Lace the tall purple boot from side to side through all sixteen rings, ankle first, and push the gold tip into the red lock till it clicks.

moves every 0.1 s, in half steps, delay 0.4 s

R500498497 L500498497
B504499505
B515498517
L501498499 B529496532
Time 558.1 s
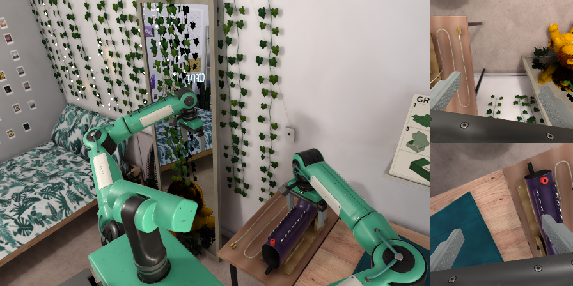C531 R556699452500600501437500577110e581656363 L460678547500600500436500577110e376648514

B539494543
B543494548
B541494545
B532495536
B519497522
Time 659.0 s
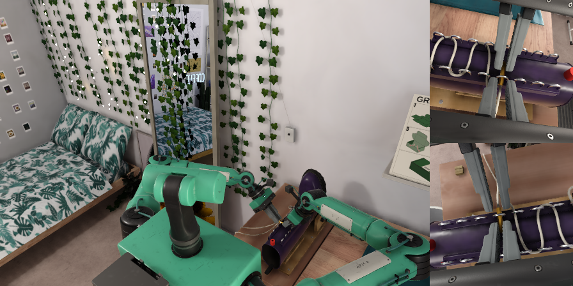C531 R549751497460585534564499576006e610687395 L543748503556570455437501423013e422694536

R504488493510500513500 L511512489
R500492497 L504508493501500501500
R497496500501500501500
hold
R499498499
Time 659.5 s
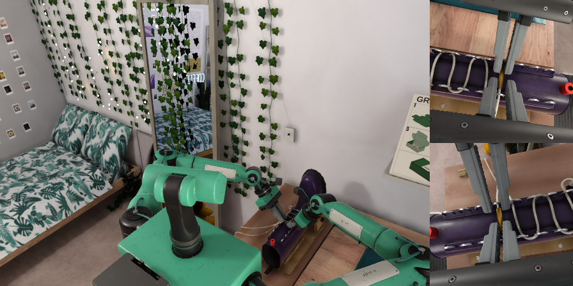C531 R553749494453578541564499576006e613691386 L548747498550577460436501423013e430690536

hold
hold
hold
hold
hold
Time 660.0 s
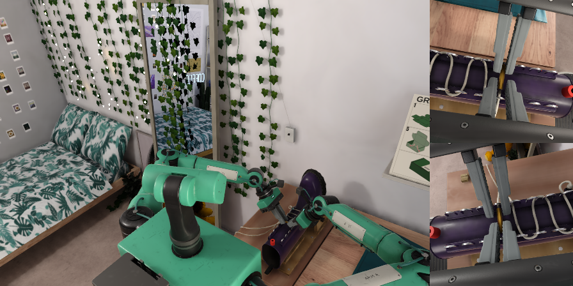C531 R553748494451577542564499576006e613692385 L549747498550577460437501423013e431690536

hold
hold
L499498499500500500487
hold
hold
hold
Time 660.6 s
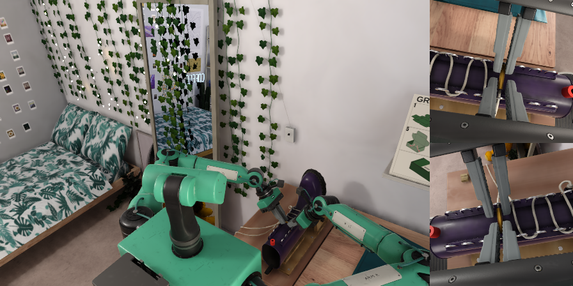C531 R553748494451577542564499576006e613692385 L549747498550577460437501423013e431690536

R499498499500500500510
R499498499500500500507
hold
hold
R500496497503500503500 L500500497504500504500
R501488496511500511500 L500502497511500514500e533466498
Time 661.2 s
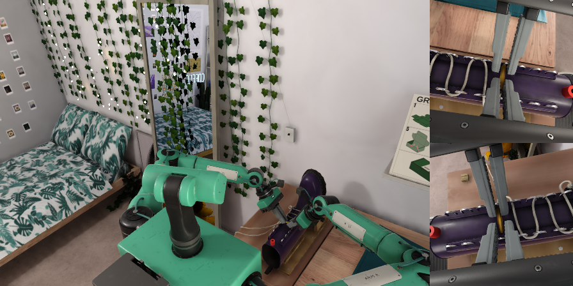C531 R553748494451577542564500577015e613692385 L549747498550577460437501423006e431690536

R506486491517500520500 L501502496520500522500
R513494484519500524500 L501502496523500525500
R518502481520500522500 L500504497522500524500
R520512480514500517500 L499504499514500517500
R517518483509500511500 L500502497
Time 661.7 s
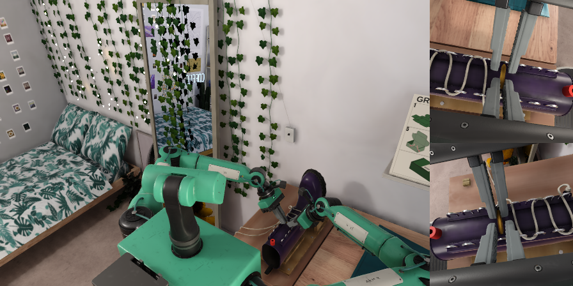C531 R553747493446570546564499577013e614696381 L549748498543584466436501423006e436683535

R508518491501500501500e498510493 L504502496497500497500
R503516497496500493500 L508504491493500490500
R496512501493500490500 L511504489491500489500
R493512502490500490500 L513502487491500489500
R496504501491500489500 L513502487493500490500
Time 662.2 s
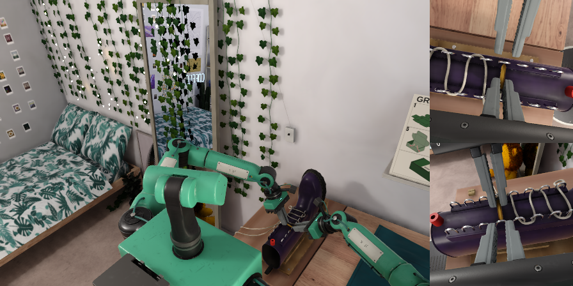C531 R558750489438558553564499577013e614706370 L550749497533590474436501423006e444678533

R497502500493500490500 L508504489494500492500
L504500493
hold
hold
hold
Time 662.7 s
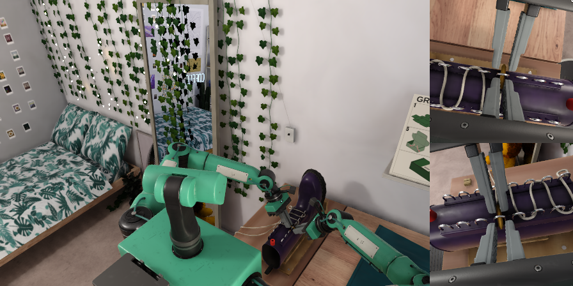C531 R558753490443566549564499577013e615701375 L553751494540586468436501423006e443683534

hold
hold
R497498500499500499487
hold
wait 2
L499500499500500500510
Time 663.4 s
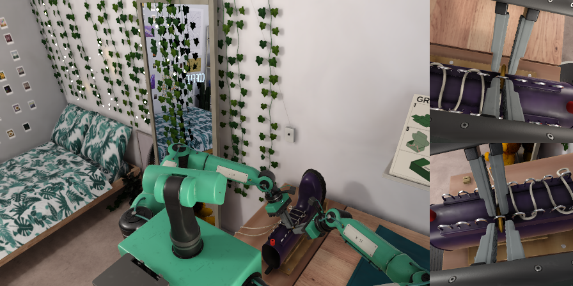C531 R558753490443567548564499577010e615701375 L553751494541585468436502423006e443683534

L499500499500500500507
hold
hold
R501498496 L499496499
R508498489 L499492499
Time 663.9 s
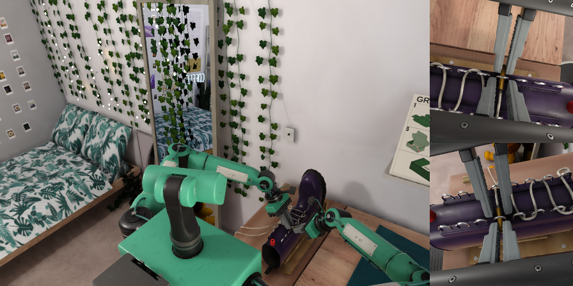C531 R558753490444567548564499577006e615701375 L554751494541585468436502423016e443684534

R518500481 L496490499
R528500474 L496486499
R531498468499502501500 L497482500
R526490464496506504500 L497482500
R514482466493510507500 L496482499
